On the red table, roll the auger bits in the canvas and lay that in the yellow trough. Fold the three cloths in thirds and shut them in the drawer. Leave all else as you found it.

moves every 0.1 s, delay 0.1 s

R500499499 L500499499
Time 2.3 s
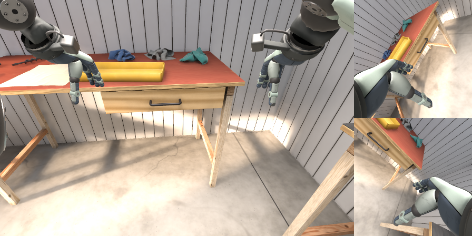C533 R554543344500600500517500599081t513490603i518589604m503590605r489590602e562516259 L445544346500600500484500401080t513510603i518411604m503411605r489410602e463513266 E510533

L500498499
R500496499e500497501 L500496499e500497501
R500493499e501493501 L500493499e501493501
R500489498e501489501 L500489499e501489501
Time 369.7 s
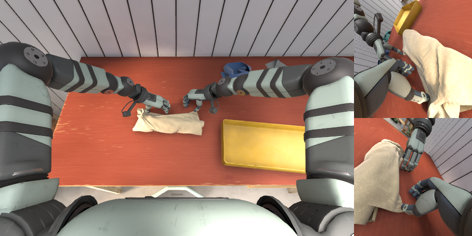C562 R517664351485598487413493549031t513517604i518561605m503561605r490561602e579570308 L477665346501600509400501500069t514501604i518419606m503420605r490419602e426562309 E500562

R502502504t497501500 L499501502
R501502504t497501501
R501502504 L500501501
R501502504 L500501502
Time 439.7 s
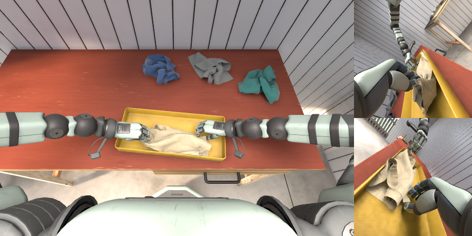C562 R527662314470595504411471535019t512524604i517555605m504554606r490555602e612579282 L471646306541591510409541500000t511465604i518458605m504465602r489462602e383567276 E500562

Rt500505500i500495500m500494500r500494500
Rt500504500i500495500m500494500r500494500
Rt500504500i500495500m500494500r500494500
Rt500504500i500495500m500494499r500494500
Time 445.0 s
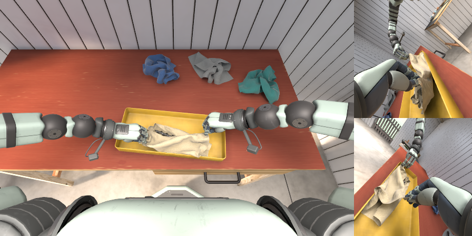C562 R527637307471596498408473529000t511540604i519541605m503538605r490538602e618566273 L470646303541591506409541499000t511465604i518458605m504465602r489462602e382567274 E500562

R501489483496495500500 L499501495499500500500
R501493481496495500500 L499501495
R501495480496495501500 L499501495499500500500
R501497480495495501500 L499501495498500500500
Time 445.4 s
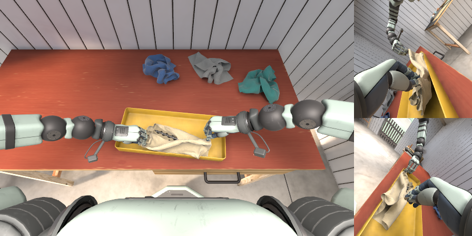C562 R527634300471595491407474524000t511540604i519541605m503538605r490538602e620564270 L469646302541591505409541498000t511465604i518458605m504465602r489462602e381567274 E500562

R500498480495494501500 L499501495
R500500480495495501500 L499501496498500500500
R500502480495496501500e503506496 L499501496
R501504480495496501500 L499501495499500500500
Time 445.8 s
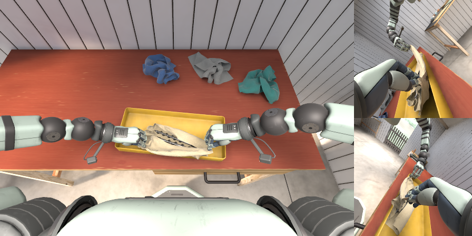C562 R527633292471594482405474520000t511540604i519541605m503538605r490538602e620565268 L469647300541591502409541497000t511465604i518458605m504465602r489462602e381568273 E500562

R501506481495496501500 L500501495499500500500
R500509481494497501500 L500501496498500500500
R500511482494497501500 L499502496
R500512484494498501500 L499502496498500500500
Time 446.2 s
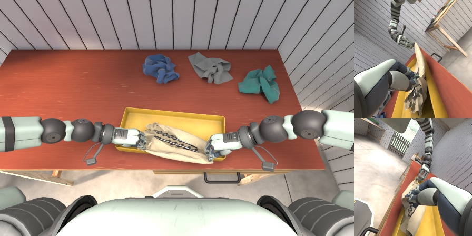C562 R527637284470592473405474517000t511540604i519541605m503538605r490538602e621567268 L469648299541591500409541496000t511465604i518458605m504465602r489462602e381568273 E500562

R500513485494498500500 L499501495
R500513484494498500500 L499501495499500500500
R500513484495498501500 L500501496499500500500
R500512485495498501500 L500501496498500500500
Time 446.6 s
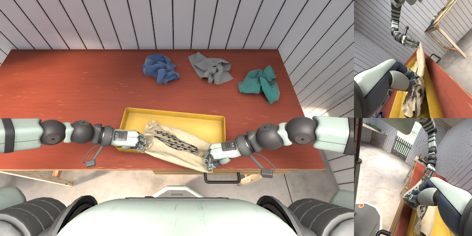C562 R527642278471589465405475517000t511540604i519541605m503538605r490538602e620570271 L468648297541591499409541495000t511465604i518458605m504465602r489462602e381568273 E500562

R501511487495498501500 L500501497
R500508490 L499501497499500500500
R500506492498500500500
hold
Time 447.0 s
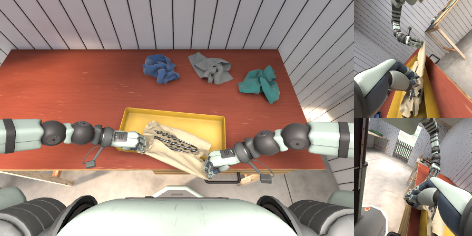C562 R527646273470587460405475516000t511540604i519541605m503538605r490538602e619572272 L468649297541591497409541495000t511465604i518458605m504465602r489462602e381568273 E500562

hold
hold
L500499496498500500500
L500498494497500500500
L500498491495500500500
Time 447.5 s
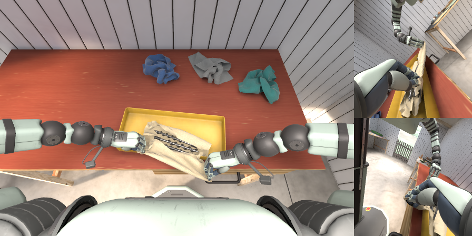C562 R527646273471586459405475516000t511540604i519541605m503538605r490538602e619572272 L468649296541591495409540494000t511465604i518458605m504465602r489462602e381568273 E500562

L500497490494500500500
L500497489494500500500
L500498489494500500500
L499499489494500500500
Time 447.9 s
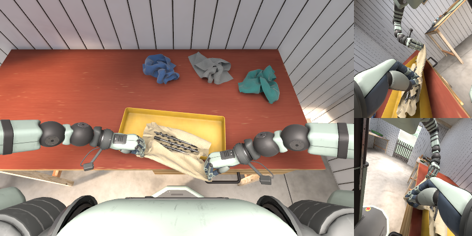C562 R527646273471586459405475516000t511540604i519541605m503538605r490538602e619572272 L468648292541591488409540491000t511465604i518458605m504465602r489462602e380568272 E500562

L499499489494500500500
L499500489494500500500
L499501489494500500500
L499501489494500500500
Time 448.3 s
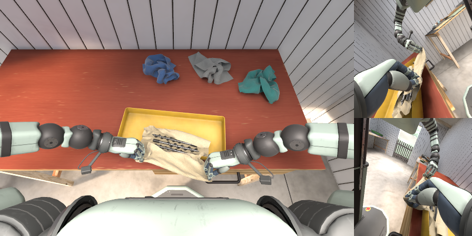C562 R527646273471586459405475516000t511540604i519541605m503538605r490538602e619572272 L468648288541589481409539487000t511465604i518458605m504465602r489462602e380568271 E500562

L499501490493500500500
L499501490493500500500
L499502490494500501500
L500502490495500500500
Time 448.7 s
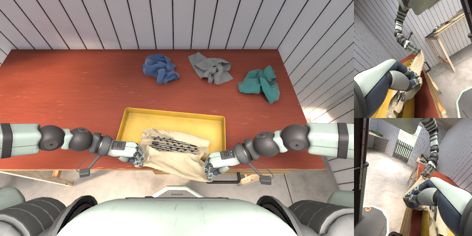C562 R527646273471586459405475516000t511540604i519541605m503538605r490538602e619572272 L468649284541587472409537484000t511465604i518458605m504465602r489462602e380568271 E500562

L500502491495501500500
L499501493496500500500
L499500495497500500500
hold
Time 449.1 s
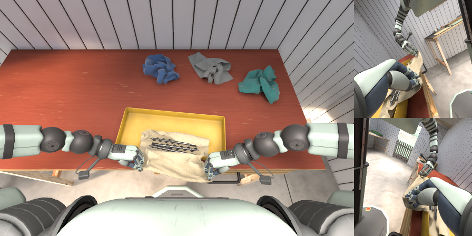C562 R527646273471586459405475516000t511540604i519541605m503538605r490538602e619572272 L467649280541585467409536481000t511465604i518458605m504465602r489462602e380569272 E500562

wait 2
Rt508539474i496476486 L500500498
Rt507531481i497482490m501493495r499504501 Lt506469481i497520489m500502498r500497500
Rt504508495i499499498m499510501r499513502 Lt503490495i499502498m499489502r499488501
Rt502484501i501516501m499520501r499520501 Lt502513500i500485501m499480503r499482501
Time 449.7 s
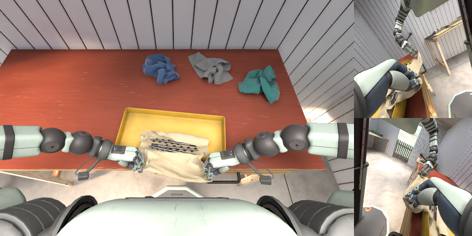C562 R527646273471586459405475516000t510540604i518541605m503540605r489540602e619572272 L467649280540585466409536481000t511464604i518458605m503464603r489460602e380569272 E500562

Rt502476501i500520501m500520500r500518500 Lt502521501i500481501m500476503r500481501
Rt503470501i499522499m500514499r501511499 Lt502525501i499479498m500485501r501489499
Rt501482500i498513499m501508499r501508499 Lt500514501i499487499m501488500r501492499
Rt500493500i499504500 Lt500504500i499496499m501495500r501495499
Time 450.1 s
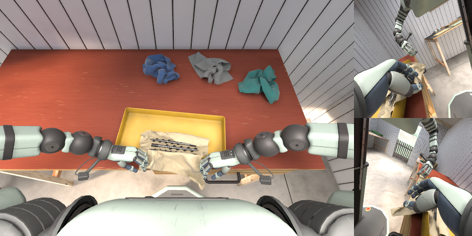C562 R527646273471586459405475516030t513518604i518561605m503560605r489559603e619572272 L467649280541585466409536481031t513483604i518438605m503442605r489441603e380569272 E500562

Rt499500500
Rt500502500 Lt500498500i500502500
Ri500499500
hold
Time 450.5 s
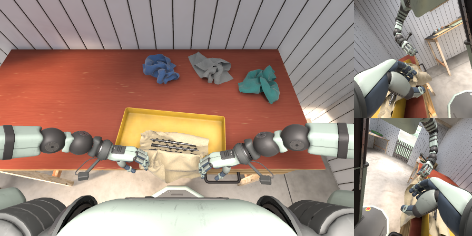C562 R527646273471586459405475516035t512516604i517563606m503563605r489563602e619572272 L467649280541585466409536481035t513484604i517437605m504438605r490437602e380569272 E500562

hold
hold
hold
hold
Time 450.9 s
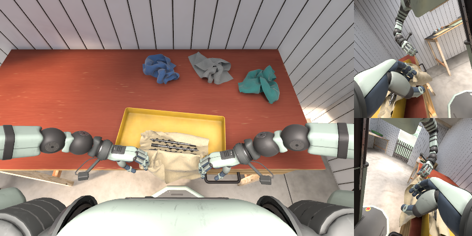C562 R527646273471586459405475516034t513516604i517563606m503563605r489563602e619572272 L467649280541585466409536481034t513484604i517437605m504437605r490437602e380569272 E500562

R500499499 L500498500
R501494499 L499493500
R502488501 L498487502
R503482505501499499500 L497482505501501503500
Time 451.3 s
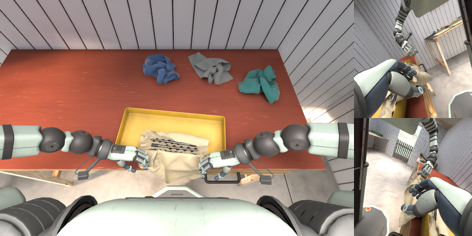C562 R527645273471586459405475516034t513516604i517563605m503563605r489563602e620571271 L467648280541585466409536481034t513484604i517437605m504437605r490437602e380568270 E500562

R503480508502499497500 L498480509503502505500
R502485513504498495500 L499484514505502507500
R501492516506498494500 L499490516505503508500e506489508
R501497517507498493500 L500495516505504509500
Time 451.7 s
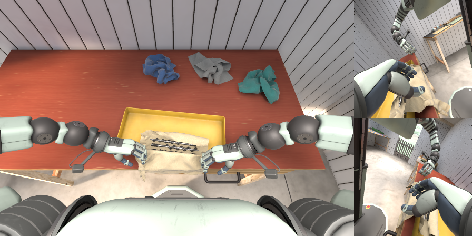C562 R528638278476589462403479513034t513516604i517563605m503563605r489563602e619566272 L466641286533589469406530485034t513484604i517437605m504437605r490437602e380562271 E500562

R501498516507498493500 L500498515506504509500
R500499515507497493500 L501498515506503509500
R500500515507497493500 L501498515506503509500
R500501516507498493500 L501499515506503509500
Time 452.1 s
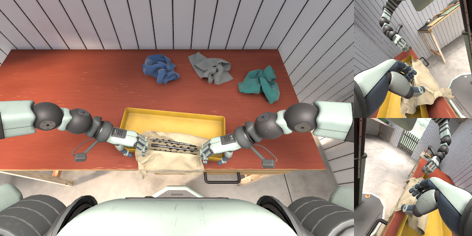C562 R529638285486595471401488508034t513516604i517563605m503563605r489563602e615561277 L466640292520595475402518492034t513484604i517437605m504437605r490437602e385557277 E500562

R500502517507498493500 L501500516506503509500
R500504518507498494500e491496513 L501501518506503509500
R500506519508499495500 L500502519507504508500
R500509519508500496500 L500505522507503506500
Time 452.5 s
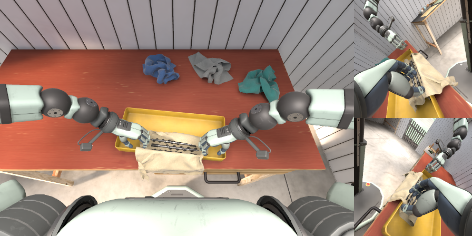C562 R530640293496598480400497505034t513516604i517563605m503563605r489563602e612559282 L466641300506598482400506498034t513484604i517437605m504437605r490437602e391551283 E500562

R500511520508500497500 L501508524508503505500
R500513520508501498500 L501512524507502503500
R500514520507501499500 L500514524506502501500
R500514517506501500500 L500513522506501500500
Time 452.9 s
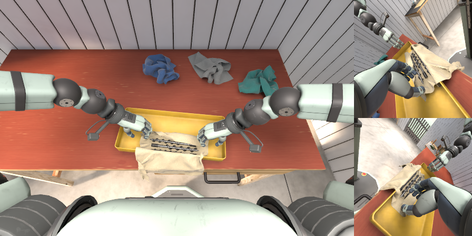C562 R530645302500600491400500506034t513516604i517563605m503563605r489563602e608560286 L465645310500600492400500502034t513484604i517437605m504437605r490437602e397551289 E500562

R500512515506501500500 L500511519505501500500
R500509511505501500500 L500508514504501500500
R500506508504501500500 L500506510503501500500
R500503504 L500503505
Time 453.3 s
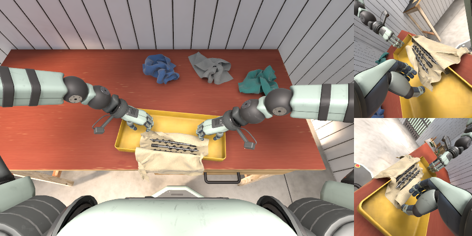C562 R530649308500600498400500507034t513516604i517563605m503563605r489563602e607562288 L465649318499600498400499504034t513484604i517437605m504437605r490437602e399553292 E500562

hold
hold
hold
R500500498501500502500
R501501498501500505500
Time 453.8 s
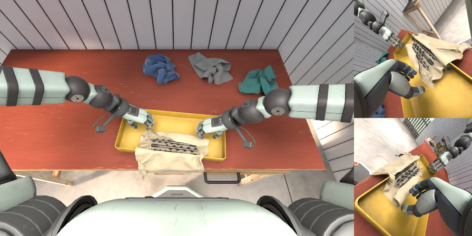C562 R530650309500600500400500507034t513516604i517563605m503563605r489563602e607563287 L465650319499600499400500504034t513484604i517437605m504437605r490437602e399554293 E500562

R503503498502500507500
R503503498502501509500
R503504497502501510500
R503504498503500510500
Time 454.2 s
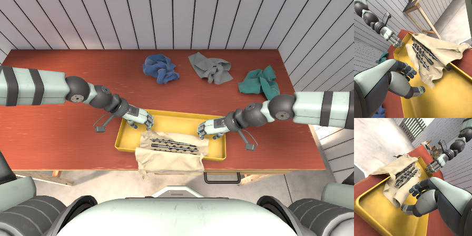C562 R530651309489599502401489508034t513516604i517563605m503563605r489563602e612567282 L465650319499600499400500504034t513484604i517437605m504437605r490437602e399554293 E500562

R503504498503500510500
R502503498503501510500
R502504497502501510500
R503504497502500509500
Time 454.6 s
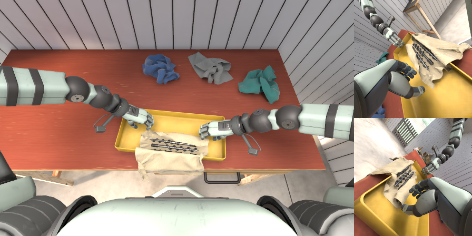C562 R531653309475597506404474508034t513516604i517563605m503563605r489563602e616572277 L465650319499600499400500504034t513484604i517437605m504437605r490437602e399554293 E500562

R503504498502500509500
R502504498503500510500
R502505497503501510500
R501506498502501509500
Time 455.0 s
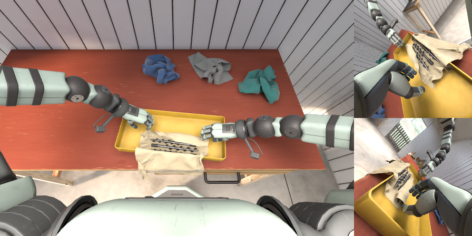C562 R531655308462592509408461507034t513516604i517563605m503563605r489563602e617576274 L465650319499600499400499504034t513484604i517437605m504437605r490437602e399554293 E500562

R498510499501500507500
R494513500501500505500
R491510500
R490505500
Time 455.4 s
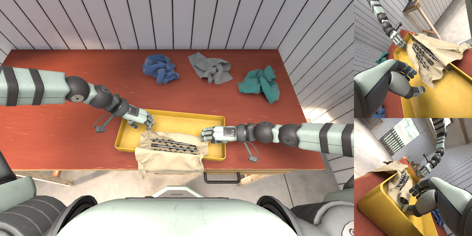C562 R530659308453588511412453507034t513516604i517563605m503563605r489563602e616580276 L465650319499600499400499504034t513484604i517437605m504437605r490437602e399554293 E500562

hold
hold
R500499499
hold
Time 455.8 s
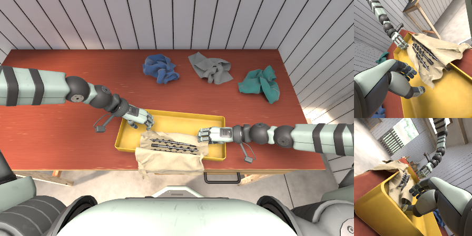C562 R528660309453588511412453507034t513516604i517563605m503563605r489563602e615581278 L465650319499600499400499504034t513484604i517437605m504437605r490437602e399554293 E500562

Rt500498500i500502500m500502500r500502500
R498499499t500495500i500505500m500505500r500505500
R497498500t500492500i500508500m500508500r500508500
R497497500m500506500r500506500
R498497500
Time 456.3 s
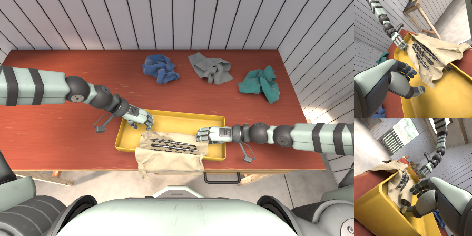C562 R527659309453588511412453507047t512510604i518569606m503570605r489570602e615581278 L465650319499600499400499504034t513484604i517437605m504437605r490437602e399554293 E500562

R498497499
R497498499
R498498499500499500500
hold
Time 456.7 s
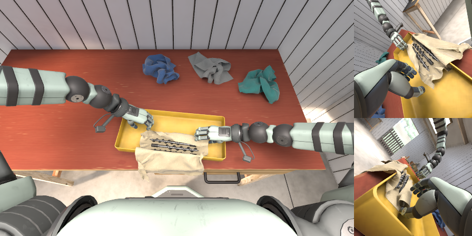C562 R526658309453588511412453506050t512508604i518571606m503570605r489571602e614581278 L465650319499600499400499504034t513484604i517437605m504437605r490437602e399554293 E500562

hold
hold
R498500499
R497500499
R496500499
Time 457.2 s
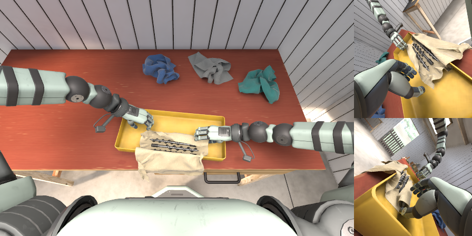C562 R526658309453588511412453506050t512508604i518571606m503570605r489571602e614581279 L465650319499600499400499504034t513484604i517437605m504437605r490437602e399554293 E500562

R496499499
R496499499
R496499500
R496500500
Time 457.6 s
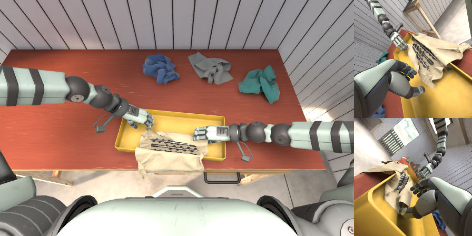C562 R525658309453588511412453506050t512508604i518571606m503570605r489571602e613581280 L465650319499600499400499504034t513484604i517437605m504437605r490437602e399554293 E500562

R496500500
R496499499
R496499499
R496499499e499504500
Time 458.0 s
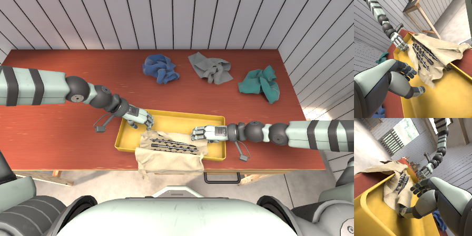C562 R523658309454588511412453506050t512508604i518571606m503570605r489571602e613581281 L465650319499600499400499504034t513484604i517437605m504437605r490437602e399554293 E500562

R496500499
R496500499
R495499500501501500500t501501501
R495499500
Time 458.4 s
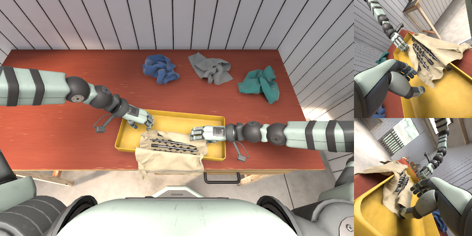C562 R521659309454588511412453506051t512507604i518571606m503570605r489571602e612583281 L465650319499600499400499504034t513484604i517437605m504437605r490437602e399554293 E500562

R496499499
R496500499t500502500
R496500499
R496500500
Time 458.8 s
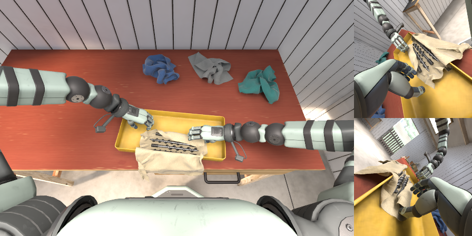C562 R520659310454588512412453506050t513508605i518571606m503570605r489571602e611583282 L465650319499600499400499504034t513484604i517437605m504437605r490437602e399554293 E500562

R497499499
R498499499
Rt500501499
hold
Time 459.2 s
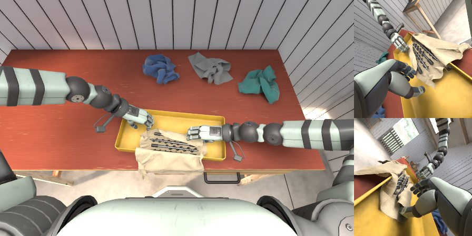C562 R519659310454588512412453506050t513508605i518571606m503570605r489571602e611583282 L465650319499600499400499504034t513484604i517437605m504437605r490437602e399554293 E500562

hold
Rt499500500
Rt500499500 L500501499t500497500i500502500m500503500r500503500
L500503499t500496500i500504500m500504500r500504500
R499500499500500499500 L501505499t500498500i500500501m500501500
R499501499499500498500 L501507499t501487497i500507499m500503499
